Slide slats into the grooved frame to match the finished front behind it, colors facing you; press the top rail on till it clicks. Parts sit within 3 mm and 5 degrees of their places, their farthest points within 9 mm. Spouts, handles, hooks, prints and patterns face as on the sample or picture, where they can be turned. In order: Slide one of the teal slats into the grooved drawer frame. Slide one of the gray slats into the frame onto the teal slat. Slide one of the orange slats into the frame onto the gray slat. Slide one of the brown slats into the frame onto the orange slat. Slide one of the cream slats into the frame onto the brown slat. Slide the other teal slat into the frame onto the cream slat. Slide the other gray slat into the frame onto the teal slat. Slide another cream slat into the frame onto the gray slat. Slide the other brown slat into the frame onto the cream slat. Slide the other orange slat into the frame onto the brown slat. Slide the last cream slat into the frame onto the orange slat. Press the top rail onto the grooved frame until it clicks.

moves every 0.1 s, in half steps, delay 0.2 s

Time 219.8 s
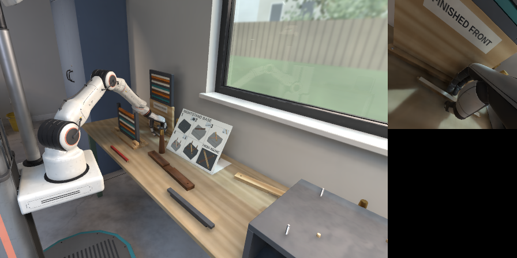C523 R438669630504600503584495554026t522543676i534590678m509590677r486558594l470555585e389551521

R499502497
hold
Rt500500501
R501502498t500501501i500496500m500498501
R501504498t500507501i500494500m500492501
R504508498t500511500i500494500m500489500
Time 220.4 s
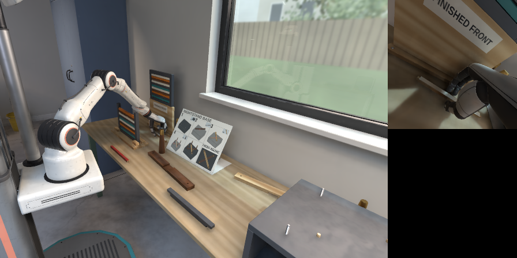C523 R438670630504600503584495554026t521543677i534590678m509590678r486558594l470555585e389551521

R504510498t500508499i500494499m500494499
Ri500498499
Rt501510497i499496499m499497498r500500499l500500498
Rt502518494i498493498m499492497r500500496l501500496
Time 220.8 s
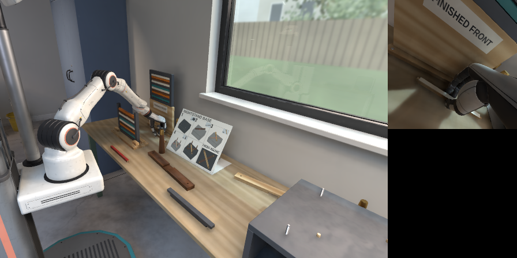C523 R438670630504600503584495554013t521548677i534582678m509582678r486558594l470555585e389552521

Rt503527491i498489496m499488495
R501506496t503529489i498487495m499487494r500500496l501501496
R501500496t503528490r500500496l501501496
R501488496t503527490i498489496r500500496
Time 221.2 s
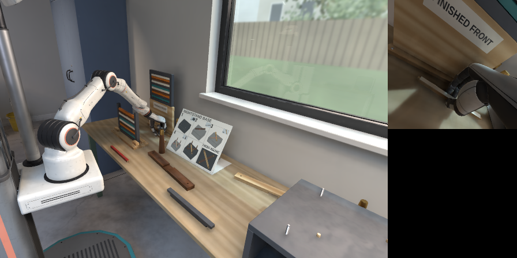C523 R439670630504600503584495554008t521551676i533580677m509580677r486557590l470555581e389552521

R501468496t503526491m500488495r499501496l500501497
R500448493503502499500t503525491m500489495r499501496l500501497
R499436480504510501500t502524492i498490496r500501496l500501497
R498434467508520503500t502522492m499489495r500501496l500501497
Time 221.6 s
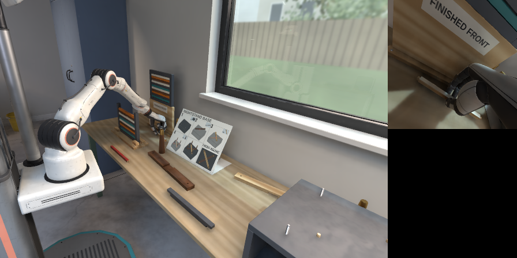C523 R439666630504600503584495554008t521551676i534580677m509580678r486558585l470557577e389550520

R496440463511526502500t502521493i498491497m499490495
R497448462511530502500r499502498l500501498
R495456461512532503500t502520493l500501499
R496460463512534503500r499502499
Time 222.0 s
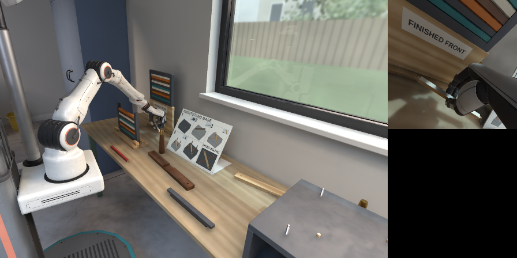C523 R438653624504599510591493540008t521551676i534580677m509580677r486559581l469558573e387540514

R496462463512534503500i498491497m499491496
R497462462512534503500t502519494
R496462459511534505500
R496462459510534507500
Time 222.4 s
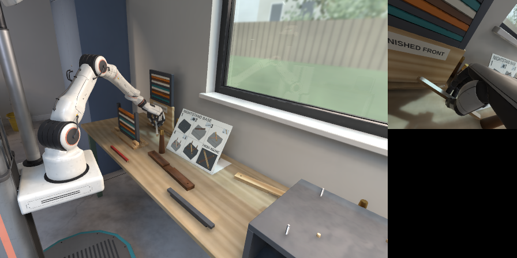C523 R438644616505598519599492515008t521551676i534580678m509580677r485561580l469559572e383532508

R496460459508534506500
R498462457507534507500
R497462454506536509500
R500462454503536509500
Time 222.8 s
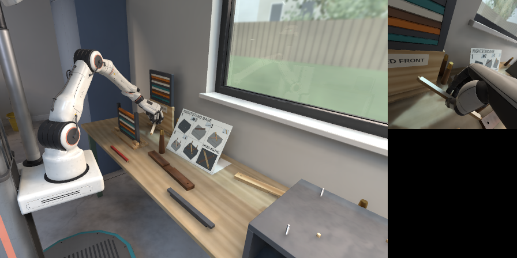C523 R437636608507596526599496489008t521551676i534580678m508580677r485561580l469559572e381527503

R500462454502536511500t501518494i498492497
R500464454502534511500
R501466452503534509500
R502468451503534509500
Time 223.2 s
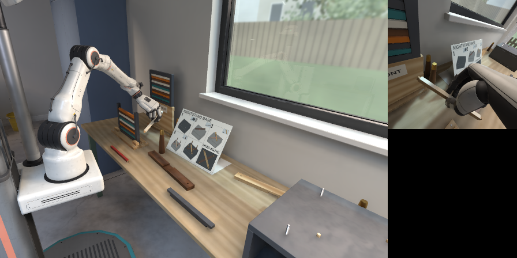C523 R437628599507596528593504463008t521551676i533580678m508580677r485561580l469559572e380523498

R502468451502536508500
R502468451503536507500
R501468448504534505500
R502466443503532502500
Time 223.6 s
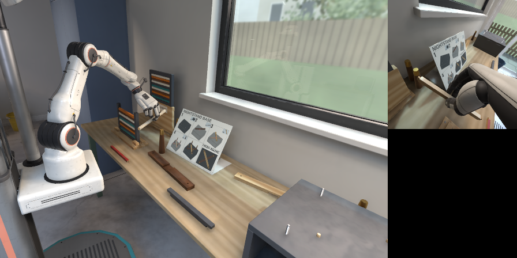C523 R438621588509595529579510440008t521551676i533580678m508580677r485561580l469559572e380520493

R502464443503526499500
R500466447502518501500
R501472460500510500500
R502482472
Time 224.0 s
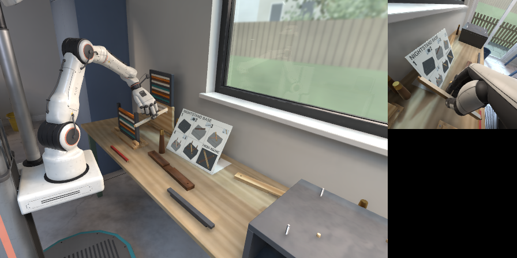C523 R438614577515594530565514425008t521551676i533580678m508580677r485561580l469559572e379516487

R500492486499502502500
hold
hold
R501500498498500499500
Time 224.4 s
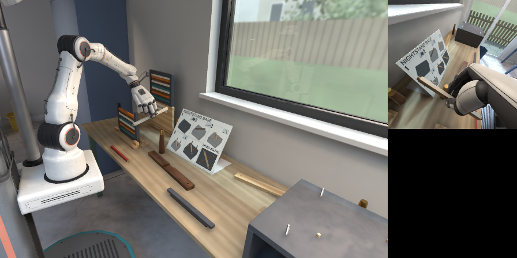C523 R438611572515594530562514423008t521551676i533580678m508580677r485561580l469559572e379513482

hold
hold
R499496497
R499488497t500519494i499491497e498490499
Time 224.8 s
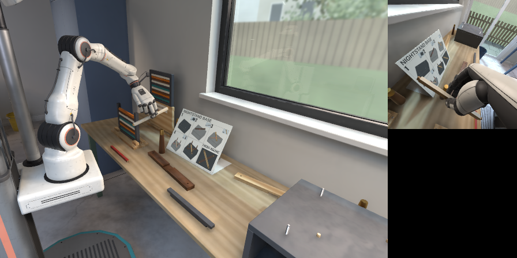C523 R438611572515594529562513423008t521551676i533580678m508580677r485561580l469559572e379513482

R499474497e500474500
R499458497e500460500
R499448497e499454497
R499444497e499456497
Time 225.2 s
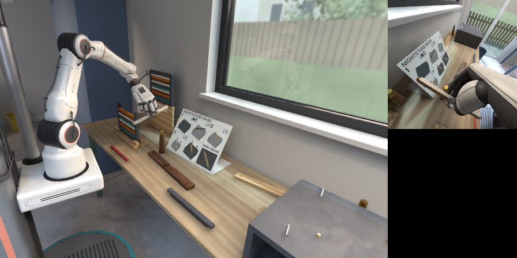C523 R438607572516594529562513423008t520551677i533580677m508580677r485561580l469559572e379511482

R499450497t501518494e499458497
R499458497e500460500
R499458497i498492497e500458500
R499464497t500517494m500492496e501458503
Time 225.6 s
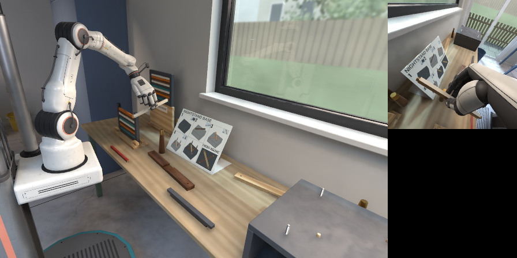C523 R438596572515594529562513423008t520551677i534580677m508580677r485561580l469559572e379501482

R499480497e501470503
hold
Rt501519494m499491496
Rt501520494i499491497m499490496
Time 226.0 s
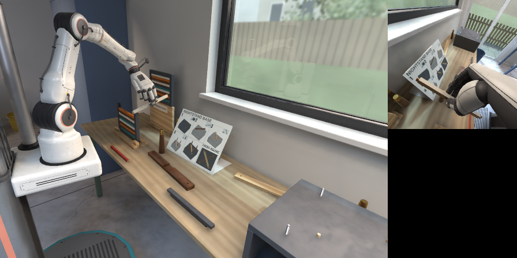C523 R438591572515594529562513423008t520551676i533580677m509580677r485561580l469559572e379493482

Rt501521493
hold
Rt501520493 B499504500
Rt501519494 B498512500
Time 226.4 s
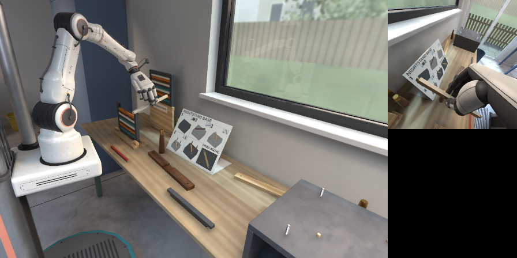C523 R438591572515594529562513423008t520551676i534580677m509581678r485561580l469559572e379493482

B497523500
Rt501518495i498492497m500491496 B495535501
Rt501517495 B493545501
B491552501
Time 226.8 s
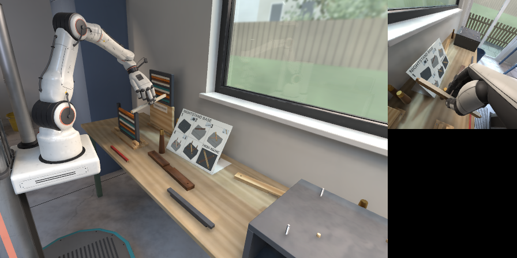C523 R434591577515594529563514423008t520551677i534579677m509581678r485561580l469559572e375493486

Rt501516495i499493497m499492496 B491558501
Rt501515495 B490562501
Ri499494498 B490564501
B490563502
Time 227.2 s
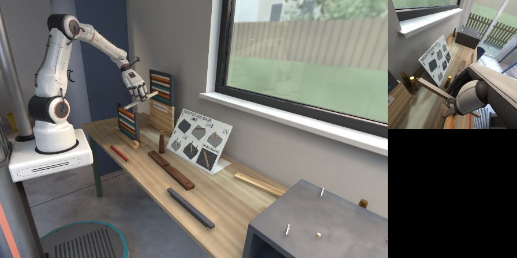C523 R417591596515594529563514423008t520550677i534579677m509581678r485561580l469559572e360493503

Rt501517495i498493498 B490561502
B491556501
B493549501
B494541501
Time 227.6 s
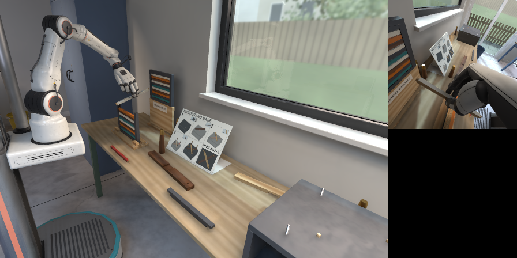C523 R397591617515594529563513423008t520550677i533580677m509581677r485561580l469559572e341493523

B495530501
R503496495502500501500 B497520500
Rt501515495i499493497 B499508500
R502498497
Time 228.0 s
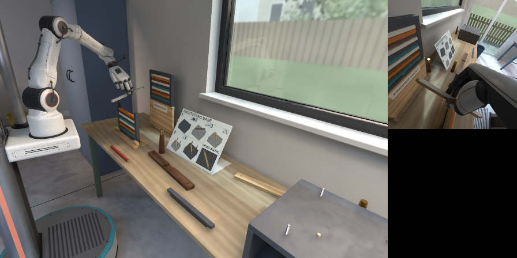C523 R386591629515594529563513424008t520550677i533580678m509580677r485561580l469559572e328493537

hold
Rt501517494i499493497
Rt501519494i498492497m500491496
Rt502520494i498491497
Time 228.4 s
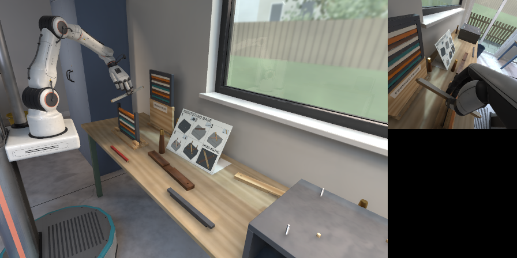C523 R386591629515594529563514424008t520550677i533579677m509580677r485561580l469559572e327493538

Rt502521493m499490495
hold
Rt502520493
hold
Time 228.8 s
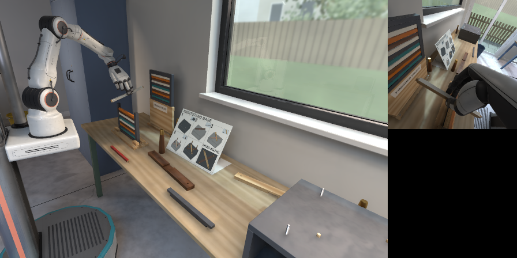C523 R386591630515594529563514424008t520551677i533580677m509580677r485561580l469559572e327493539

hold
R500502493500502500500
R499506487499506502500
R498508484501514503500
R500508486499522504500
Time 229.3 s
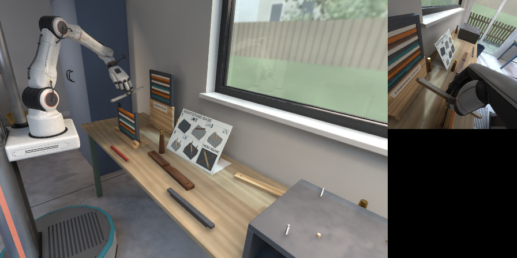C523 R386591629515594529562514423008t520551676i533580677m509580677r485561580l469559572e327493539

R501510484498530506500
R500510486498534506500
R500510486499536509500
R499508487499536509500
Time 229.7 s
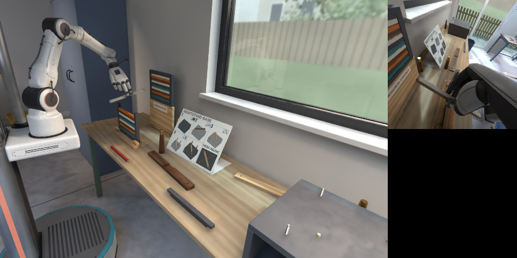C523 R386594626517595525546515413008t520551676i533580677m509580677r485561580l469559572e329494542

R500508486499536509500
R502508487500536510500
R503508485502536511500
R503508485502536511500
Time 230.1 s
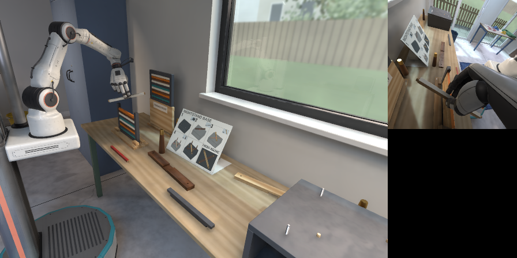C523 R386596623517596520520516403008t520551676i533580677m509580677r485561580l469559572e332498547

R500508486502536511500
R500508486505536511500
R501508484505534511500
R501508484505536511500
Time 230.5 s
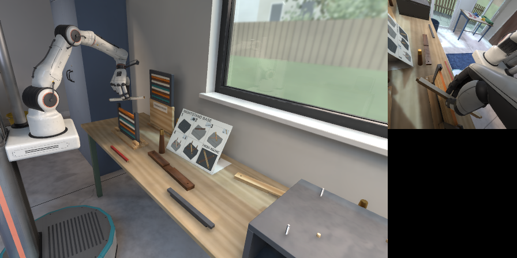C523 R386598621515597517491518402008t520551676i533580677m509580677r485561580l469559572e337501551

R501508484506536509500
R501508484507536507500t501519494m500491496
R500508483507536507500
R498506484506536509500
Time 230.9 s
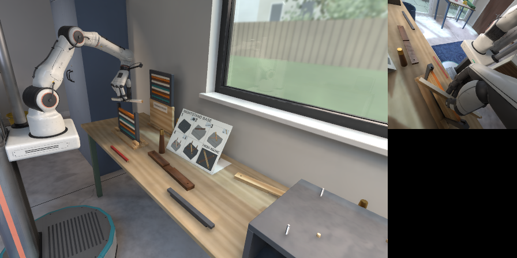C523 R386600618513598517463521409008t520551676i533580677m509580677r485561580l469559572e341502550

R500506483506534506500
R500508483507534504500
R498508484507532504500
R500508483505526503500
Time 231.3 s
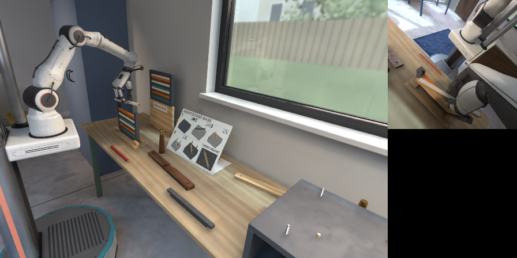C523 R386603615514598517439522424008t520551677i533579677m509580677r485561580l469559572e344502548

R500508483503518502500
R498508484503510502500t501518494
R501504488
R500500493
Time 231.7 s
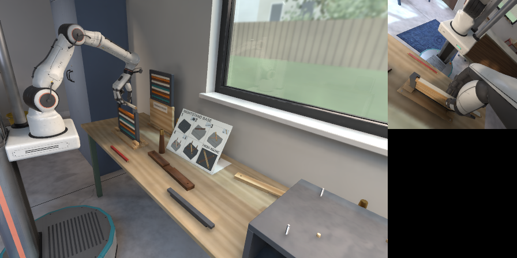C523 R386605612515597518426523437008t520550677i533579677m509580677r485561580l469559572e345500544

hold
hold
R499502494496504502500
R498506492495508504500
R500512493498506503500
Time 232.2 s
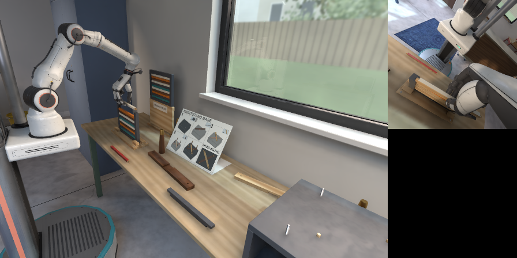C523 R386605612514597518425523438008t520550677i533579677m509580677r485561580l469559572e345499544

R500514493
R499514494502500501500
R499514497
R498510496502502501500
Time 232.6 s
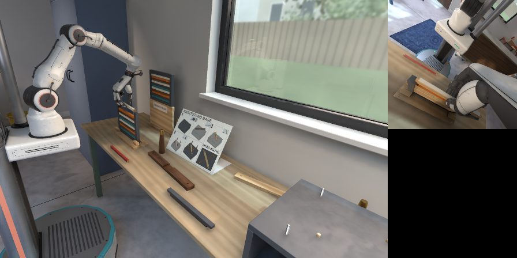C523 R386608610513598515422520440008t520550677i533579677m509580677r485561580l469559572e346501545

R496504492500504500500
R500502490
R505504489
R506506492498500499500t503519494i499493497
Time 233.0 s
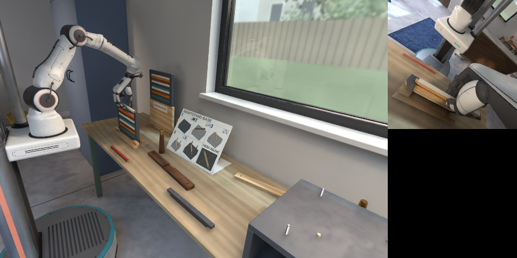C523 R385610610513598516421520441008t519550677i533579677m509580677r485561580l469559572e347501545

R502506494495500497500
R501506496493498496500
R499506494495498497500t505520494m499491496
R495506489
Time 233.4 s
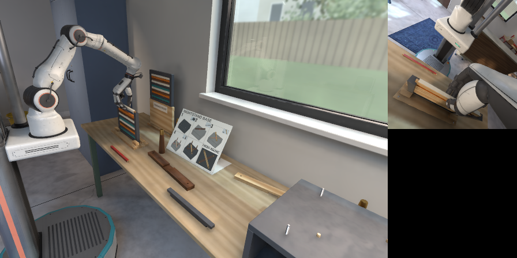C523 R386612610514598514422520441008t518550676i533578677m509580677r485561580l469559572e347501545

R492506487498496499500
R492506490495496504500
R496506492492500509500
R501506498486502517500t505523493m499494497
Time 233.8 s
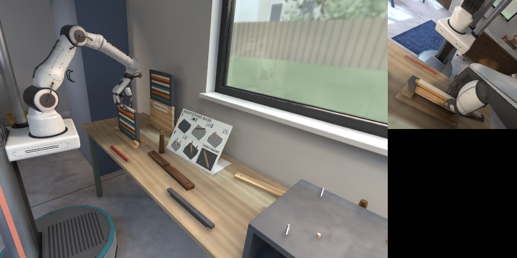C523 R385612609516598513423520439008t519548677i533577676m509578677r485561580l469559572e346501546

R506506502481500521500i499495498
R508508503478500521500t505522493
R506506502481500521500m500494497
R504506498488500514500
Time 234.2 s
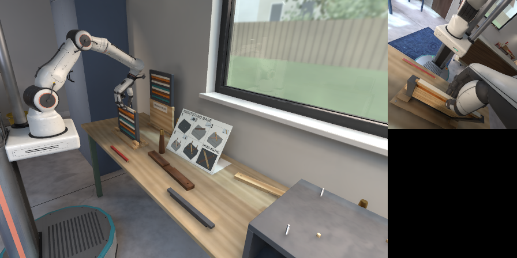C523 R386612610505600504422507438008t519548677i533577676m508578677r485561580l469559572e351508552

R501508496t505522493m500492497
hold
hold
hold
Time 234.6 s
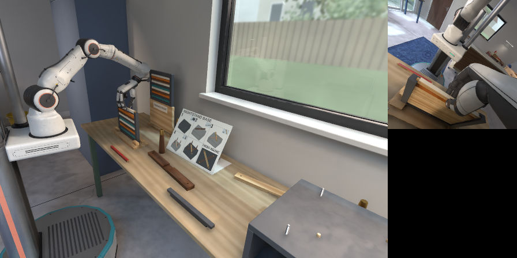C523 R386613611495600495422493438008t519549677i533578676m509579677r485561580l469559572e357516558

R499504494502500501500
R499510494t506521494m499492496
R499516497503500502500
R501520498504500505500
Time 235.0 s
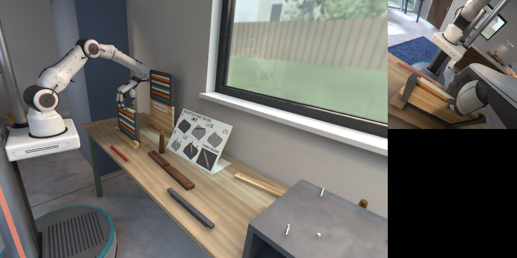C523 R386614611495600496422494438008t519549677i533578676m509579678r485561580l469559572e357516558

R501518498t505519494
R498510499
hold
hold
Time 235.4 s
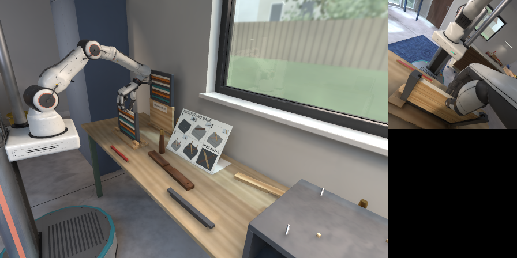C523 R386617611493600498422493438008t520550677i533579677m509580677r485561580l469559572e358518559

R499504497t504514496i499494498m499493497
R499500497t501505499i500498499m500498499
Rt500499500i500501500m500501500
R497498498t500499500i500501500m500501500
R497492498t500498500i500502500m500501500
R499480497t500498500i500502500m500502500
R501468496t501495499i500506500m500506499r500499502l500499502
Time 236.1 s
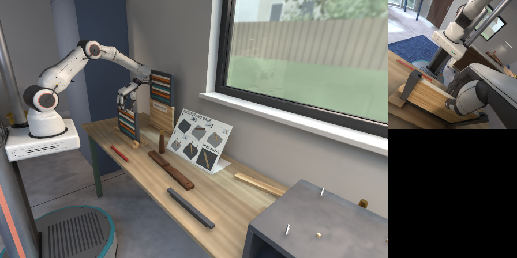C523 R386617611493600498422493438012t520548677i534581677m509582678r485561580l469559572e358518559

R506458492t501490500i500512501m500512500r500498506
R520454482501498498500t501491500i500511501m500511500r500498505l501497507
R536452471501496498500i500507501m500507501r500498509l501499504
R552448458504490498500i500503500l501498507
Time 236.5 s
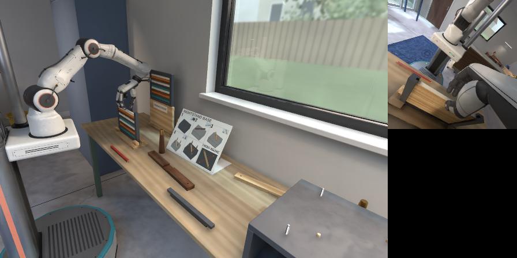C523 R387611610493600498422493438024t520542676i534588677m509589677r485559582l468558574e357516557

R565444450505484496500t501500500r500499506l501499506
R569442445506478492500i500501500l501498504
R569444445504472491500r500500502l501500502
R566448446502466489500
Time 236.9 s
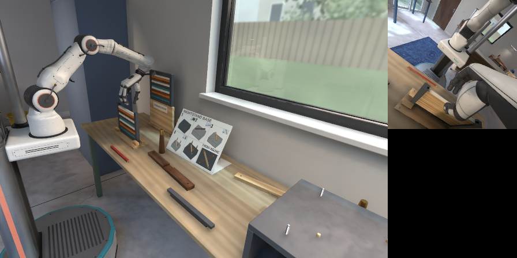C523 R398600603495600501427497432037t521537677i534595678m509595678r486557592l469556582e358511551

R562456450501466488500
R556460456498464489500
R552462458497462491500
R550464459496464492500
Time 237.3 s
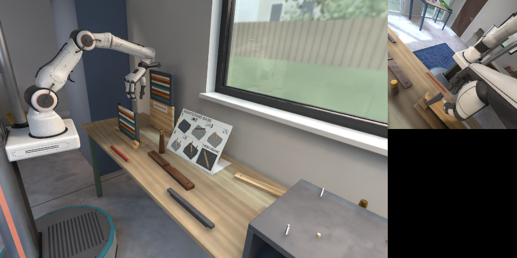C523 R412589592501600505445505417037t521537677i534595678m509595678r486557594l470555584e357505544

R551464460496464492500
R549466460494464494500
R549466460492462494500
R551464460492462494500
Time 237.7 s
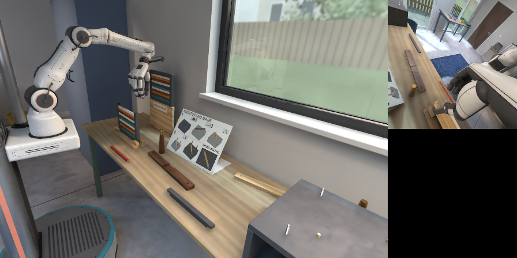C523 R424581583505600505470506405037t521537677i534595678m509595678r486557594l470555584e355502540

R551466460493464496500
R552466458493464496500
R551466460492464494500
R551466460491464496500
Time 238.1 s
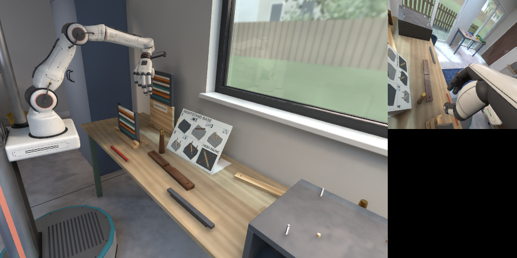C523 R435574575506600502498502400037t521537677i534595678m509595678r486557594l470555584e353499536

R550468459491464496500
R551468457492462494500
R550466459492464494500
R550468459493464496500
